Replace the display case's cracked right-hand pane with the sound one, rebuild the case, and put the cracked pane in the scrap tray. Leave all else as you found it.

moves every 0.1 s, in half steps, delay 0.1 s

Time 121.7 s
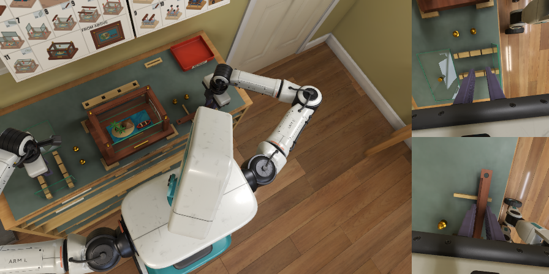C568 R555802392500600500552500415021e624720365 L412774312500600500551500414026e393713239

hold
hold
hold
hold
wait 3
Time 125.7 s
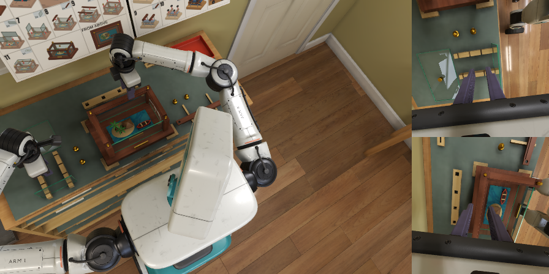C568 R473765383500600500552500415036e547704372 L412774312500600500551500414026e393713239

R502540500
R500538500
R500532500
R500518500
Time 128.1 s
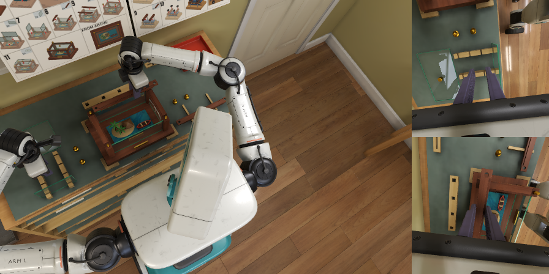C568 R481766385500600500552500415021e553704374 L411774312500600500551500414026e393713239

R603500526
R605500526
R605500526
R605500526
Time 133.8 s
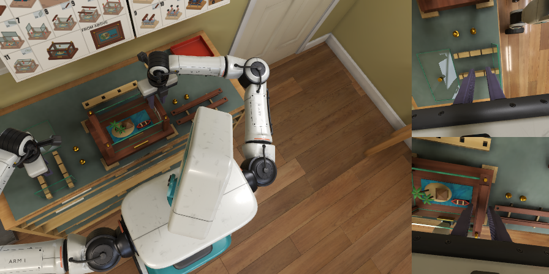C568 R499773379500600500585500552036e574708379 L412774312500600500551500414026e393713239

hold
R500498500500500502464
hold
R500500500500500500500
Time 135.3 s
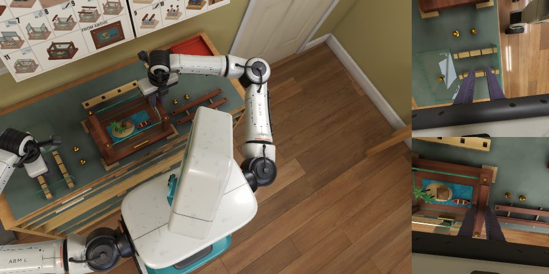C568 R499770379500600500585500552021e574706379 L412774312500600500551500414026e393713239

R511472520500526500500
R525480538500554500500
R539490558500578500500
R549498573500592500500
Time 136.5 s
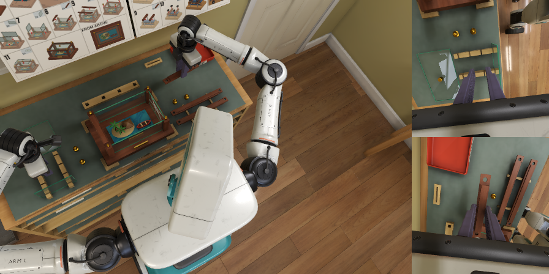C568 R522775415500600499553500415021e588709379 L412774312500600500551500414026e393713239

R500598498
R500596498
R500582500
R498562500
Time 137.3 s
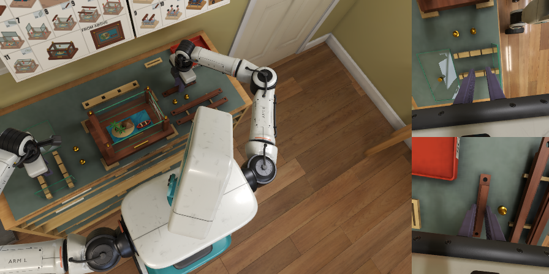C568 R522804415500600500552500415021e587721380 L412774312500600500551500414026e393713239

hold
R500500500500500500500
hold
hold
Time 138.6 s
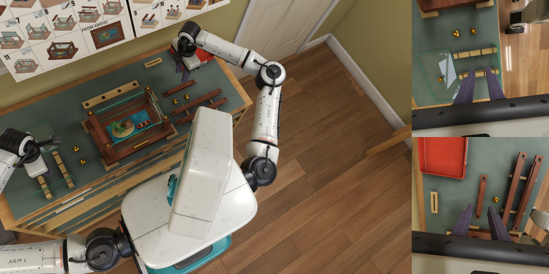C568 R522776415499600500553501415036e589709378 L412774312500600500551500414026e393713239

R465450447500434498500
R455480431500412500500
R452496425498404500500
R450502423498404500500
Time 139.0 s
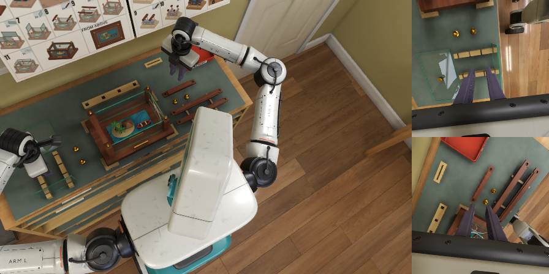C568 R515764404500600501586501448026e586704378 L411774312500600500551500414026e393713239

R450502423500402500500
R452502423500404500500
R457502432498414500500
R461502442498426500500e468494498
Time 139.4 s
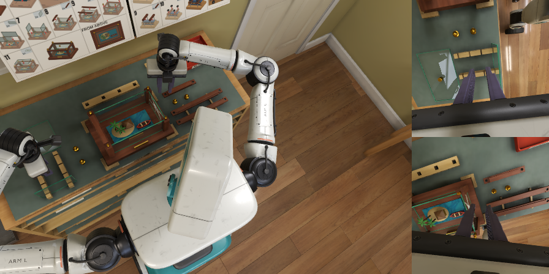C568 R504764387500600501598500520026e579704378 L412774312500600500551500414026e393713239

R478502467498456500500e484494498
R493500489e496498499
R500500500500500502500e502500500
Re502502500
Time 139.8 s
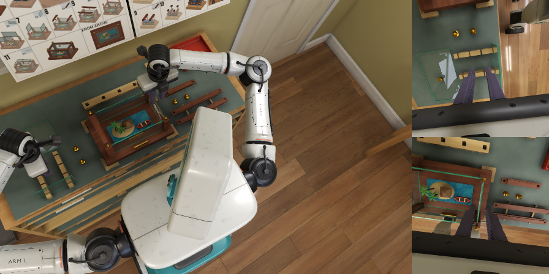C568 R499765379500600500585500552026e574703378 L412774312500600500551500414026e393713239

hold
R500502500 L501500496
R500518500 L508502483
R500536500 L515504466
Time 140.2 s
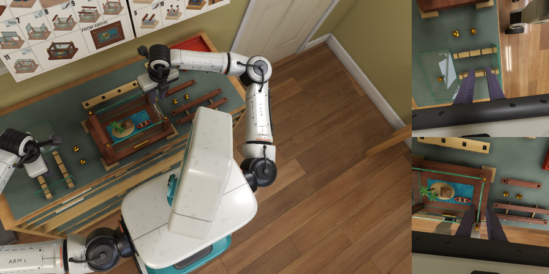C568 R499765379500600500585500552026e574704378 L412774311500600500551500414026e393713239

R500548500 L520506454500498500500
R500550500 L520512454
R500546502 L515526466
R500536502500500500474 L508538483
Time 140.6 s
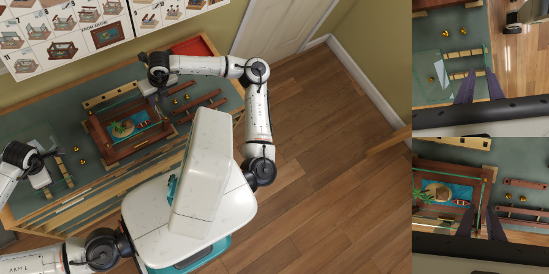C568 R499774379500600500585500552026e574708379 L415776303500600500552500415026e395716231

R500520500 L503540494
L500534498
L500520498
hold
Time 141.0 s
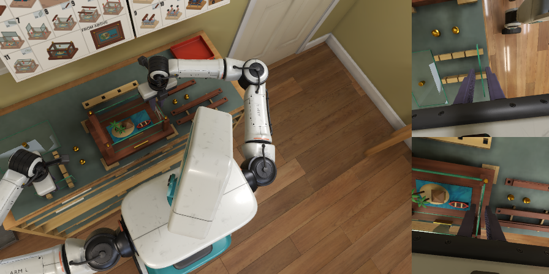C568 R499779379500600500585500552012e574711379 L417784300500600500552500415026e395718228

hold
L500500500500500500474
hold
hold
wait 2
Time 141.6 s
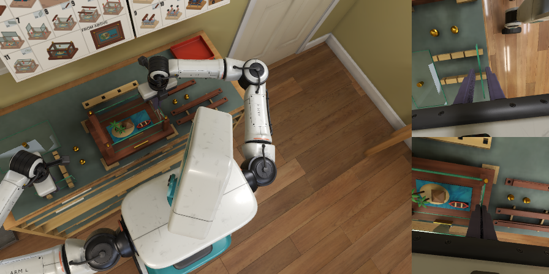C568 R499779379500600500585500552002e574711379 L416785300500600500552500415011e395718228

hold
hold
hold
R500494500
R500488500
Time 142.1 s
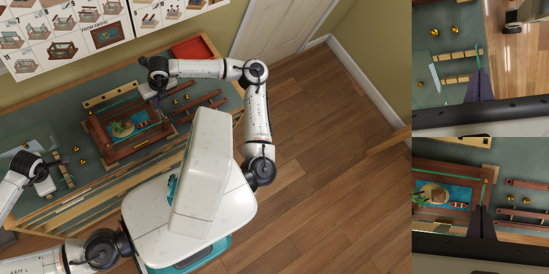C568 R499779379500600500585500552002e574710379 L416785300500600500552500415002e395718228

R500482500
R500476500
R500464500 L500494500
R500454500 L500490500
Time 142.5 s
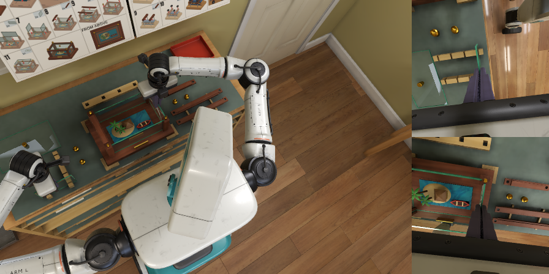C568 R499773379500600500585500552002e574708379 L416784300500600500552500415002e395718228

R500438498 L500484500e500490498
R500426498 L500478500
R502422500 L500470500
R503424504500502500500 L500460500500498500500
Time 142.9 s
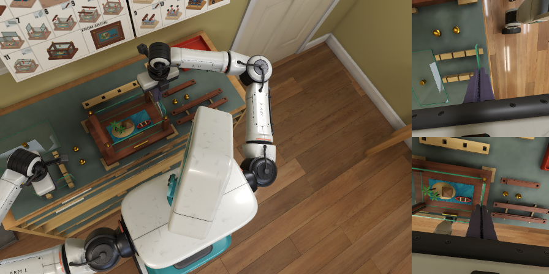C568 R499758379500600500585500552002e574701377 L416780300500600500552500415002e395717228

R512428516504510503500 L500440500500488500500
R526438532509520505500 L502422500500478500500
R545472556513534510500 L502408500500470500500
R561506575516544514500 L505402505500466500500
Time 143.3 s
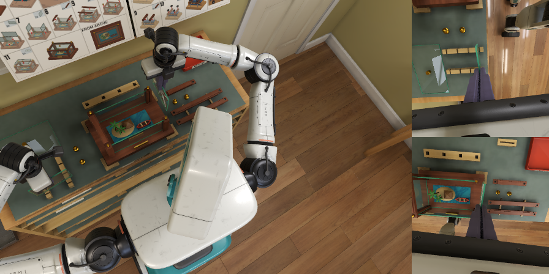C568 R505746386496600507592501538002e580696376 L416764300500600500564500423002e395713230

R568524582518548519500 L520406519500462500500e499456538
R566524581515548520500 L536418535500458500500e502442559
R564524581515548522500 L551446553500458500500e505442571
R562526583515548524500 L564474567500460500500e509446582
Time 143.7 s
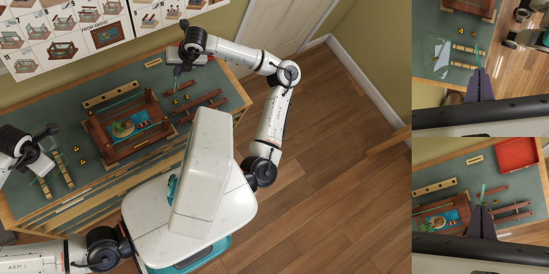C568 R517750402487597520599512508002e596701375 L422747306500600500582500443002e395705238

R557530584513548526500 L571490572500464500500e513452584
R549534587512548528500 L573496572500466500500e521456588
R539540588510546530500 L573500572500466498500e525462586
R530546589510544532500 L573502574502466498500e533464585
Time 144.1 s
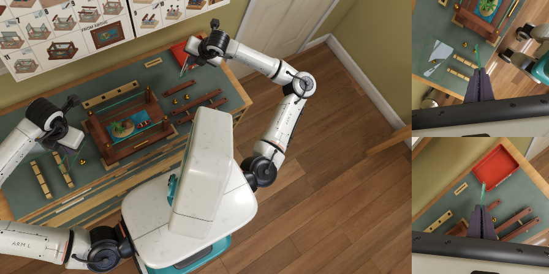C568 R530759423477590537589535471002e614710370 L440745323500600499596500471002e400692262

R526550590510544534500 L573502574502466500500
R522552592507542535500 L573500574502466500500
R520550591507540537500 L573500574502466498500
R518548589507538537500e511528495 L571500572502466498500
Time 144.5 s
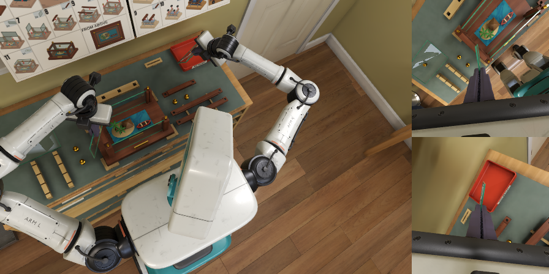C568 R535769441469581549567555450002e619716368 L454745337500600499600500493002e407687276

R517544581505534537500e504520497 L571500572502466500500
R515538569504528533500e500520502 L571500572502466500500
R509522540502516518500 L573500574502468500500
R502506512 L573498574502468500500
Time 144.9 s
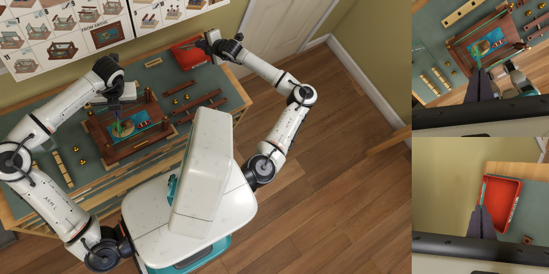C568 R539778457463571560538570440002e620722367 L470745353500600500598500519002e421683293

L571500572502466500500
L569502570502466498500
L559512560502468498500
L544520546502472500500
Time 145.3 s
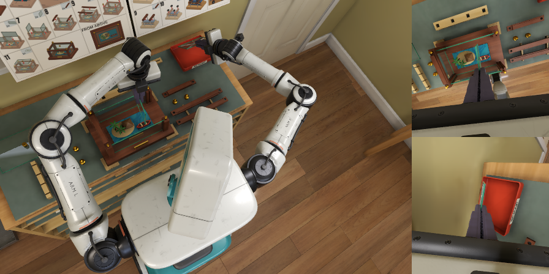C568 R539779457463571560537570440002e620722367 L487747370500600500589500546002e443684309

R498498500 L523514525502484500500
L507504507
hold
L498498500500500500500
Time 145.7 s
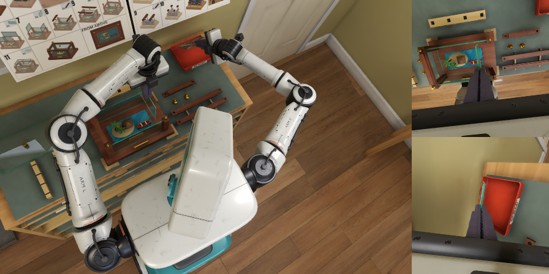C568 R539778457463571560537570440002e620722368 L490749374500600500585500552002e447685312

L500498500
L504500501
L515500508
L530502518
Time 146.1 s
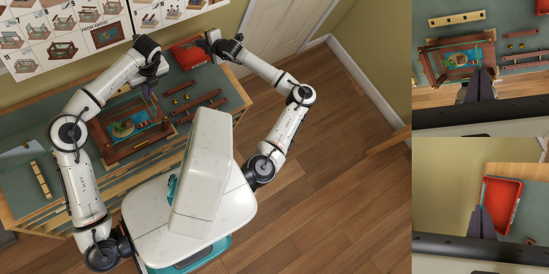C568 R539778457463571560538570440002e620722368 L491748374500600500585500552002e449685312

L539504523
L539510523
R500500500502500502500 L524520515
L509526507
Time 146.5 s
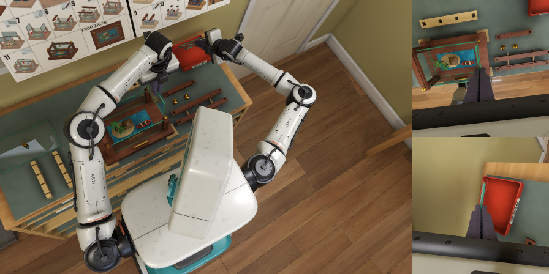C568 R539778457463571560537570440002e620722368 L499750379500600500585500552002e456688316

L500522502
L498514500
L500508500
L500506498
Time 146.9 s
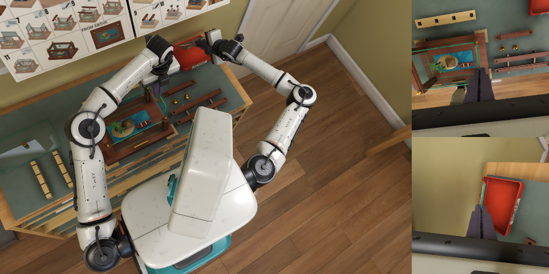C568 R539778457463570560537571440002e620723367 L499755379500600500585500552002e457690317

L500508498
L500508500e502496500
hold
hold
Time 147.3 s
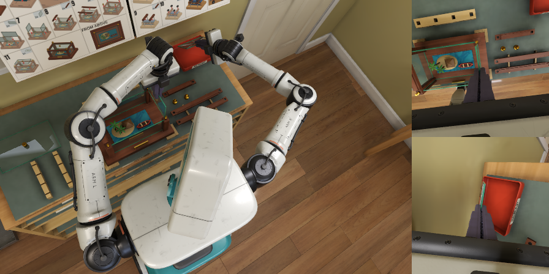C568 R539778457462570560537571440002e620722367 L499756379500600500585500552002e456690317

hold
hold
L500516500
L500536500
L498548500
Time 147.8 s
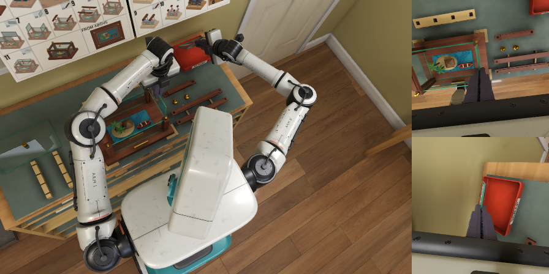C568 R539778457462570560537571440002e620722367 L499759379500600500585500552002e456691317

R498502502 L500552500
R489514509 L500552498
R480530517 L500552500
R481542518500502500500 L500548502
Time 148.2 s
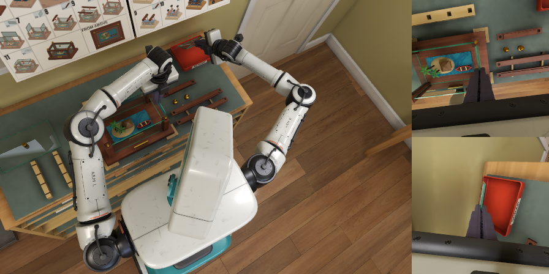C568 R538780458462570560537571440002e619723368 L499769379500600500585500552002e455695319

R488544515 L500544500
R493532509 L500530500
R495520505 L500518500
R498508502 L500508500
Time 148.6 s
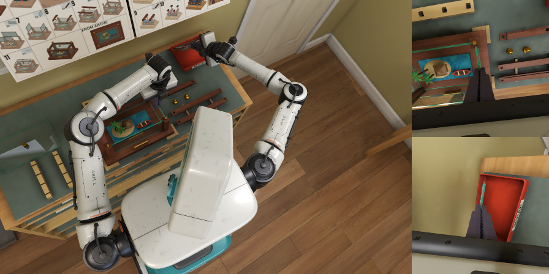C568 R535789462463571560536571440002e614726371 L499778379500600500585500552002e454699320

R500502500500500500523
R502500500
hold
hold
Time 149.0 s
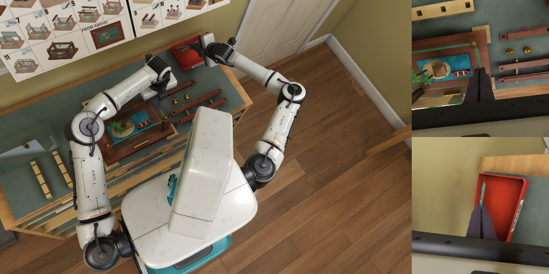C568 R534790462463571560536571440006e614727371 L499779379500600500585500552002e454699320

hold
hold
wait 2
R503512496491500495511 L500502500500500500530
R505526491482500487500 L500500500
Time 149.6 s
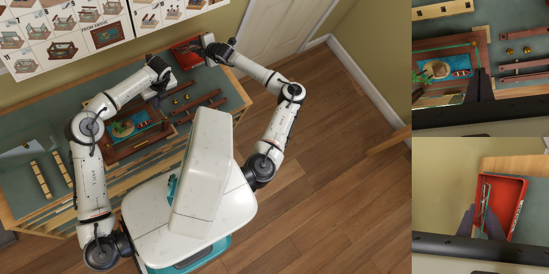C568 R535791461464573559537569438025e613726372 L499779379500600500585500552002e454699320

R506534489476500485500 L500498500
R506534489472500482500 L500494500
R506528489474500484500 L500488500
R503520490480500487500 L500484500
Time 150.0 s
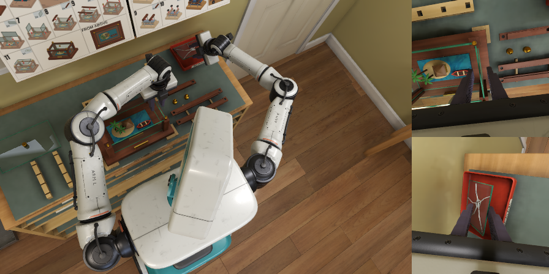C568 R536798459473586543545550426036e604726375 L499778379500600500585500552032e454699320

R505514491485500490500 L500476500
R505506493489500492500 L500468500
R505502491491500495500 L498452500
R506496489493500495500 L494438497
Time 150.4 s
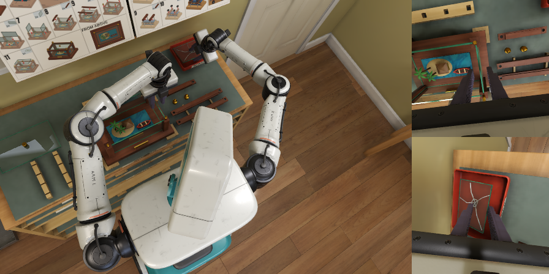C568 R537800457479592534548540422036e599726377 L499771379500600500585500552032e454696319

R510478487495500495500 L478430485
R509460481 L456436468
R497456459494500497500 L436460453
R485466433487500492500 L425486444
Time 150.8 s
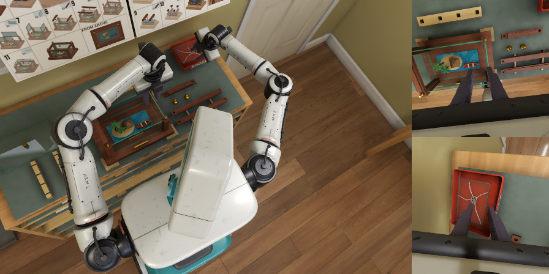C568 R539794453481593532548537421036e601724377 L492758374500600501585500552032e449689315

R469482415480500487500 L419498441
R456498403476500485500e468480510 L417500440e423484443
R453506397474500484500e456484512 L417500440
R455506399474500484500e452490512 L419500441
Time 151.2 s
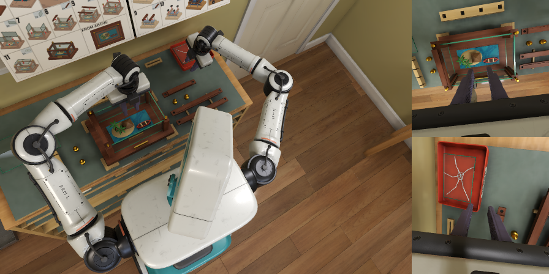C568 R531791434490598517551520416036e599719377 L474758361500600501585499552032e431685303

R458506406476500485500 L419500441
R462504420480500487500 L419500443
R480502453487500494500 L419502441
R494500485 L419500441
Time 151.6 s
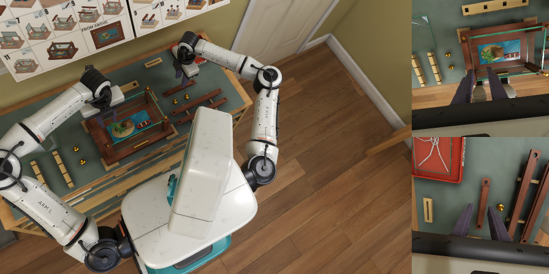C568 R522792415500600501552501415036e589718379 L454758347500600501585499552032e412686284

L421500441
L421500443e460514424
L423500445e467514427
R500500500 L432500451
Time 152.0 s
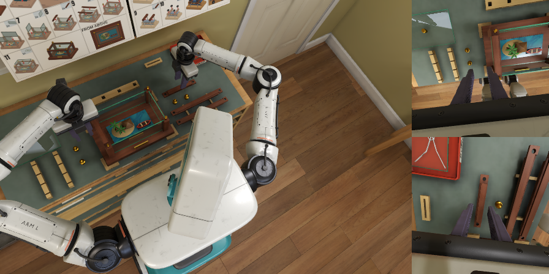C568 R522792415499600500552500415036e589718379 L437758334500600501585499552032e402689267

L462500471
L487500490
hold
hold
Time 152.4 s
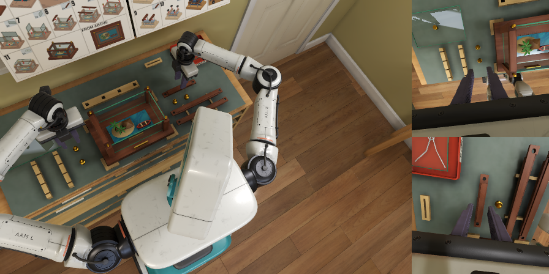C568 R522792415499600500552500415036e589718379 L432758330500600500585500552032e400691262

R500514500
R502530500
R502540500
R502542500
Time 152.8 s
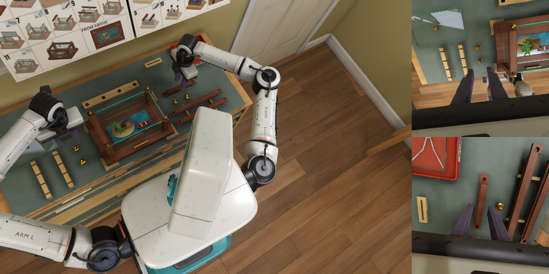C568 R523796415499600500552500415036e589719379 L432758330500600500585500552032e400691262

R500538500
R498530500
R500516500
R500506500
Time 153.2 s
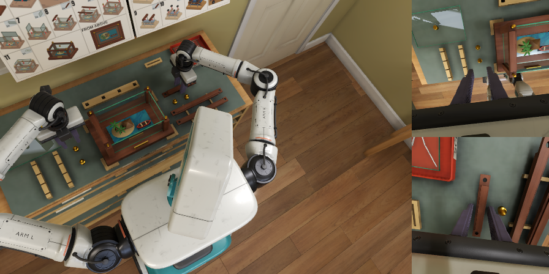C568 R523804415499600500552500415036e588723380 L432758331500600500585500552032e400691262

hold
R500500500500500498464
hold
hold
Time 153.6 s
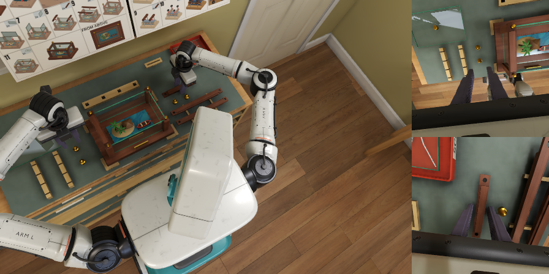C568 R523804415500600500552500415036e588723380 L432758331500600500585500552032e400691262

hold
hold
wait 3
R500494500
R500488500
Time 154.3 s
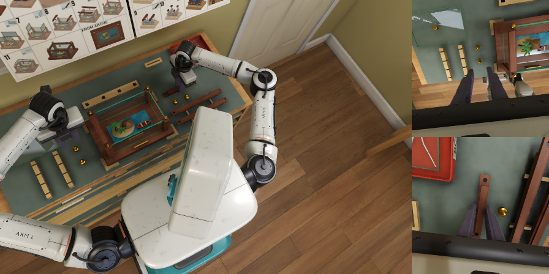C568 R523804415500600500552500415021e588723380 L432758331500600500585500552032e400691262

R500484500
R500476500
R500450500
R500424500
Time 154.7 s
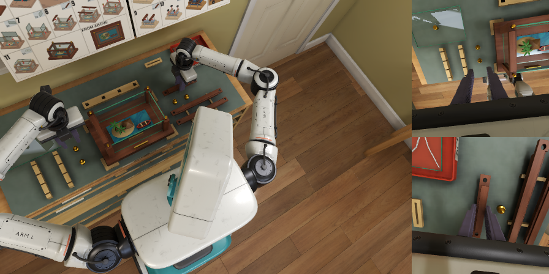C568 R523797415500600500552500415021e588720379 L432758331500600500585500552032e400691262

R500406500
R500396498500498500500
R497392494500492500500
R492400485500480500500
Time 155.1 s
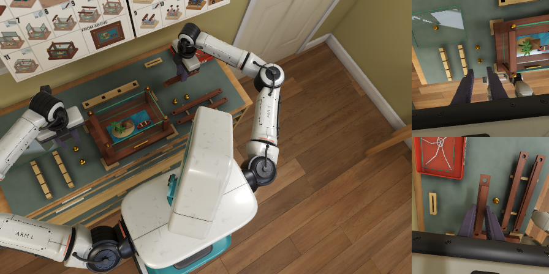C568 R523778415500600500553501415021e589713379 L432758331500600500585500552032e400691262

R477426459498446500500e489462494
R464456435498412498500
R458482424500398498500
R456496419500394500500 L500500500
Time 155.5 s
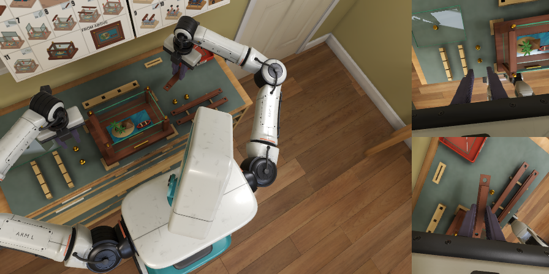C568 R515763402500600501591500459021e586706378 L432758330500600500585500552032e400691262

R458502420498392500500
R458504424498394500500
R464512437498406502500
R474520452498424502500
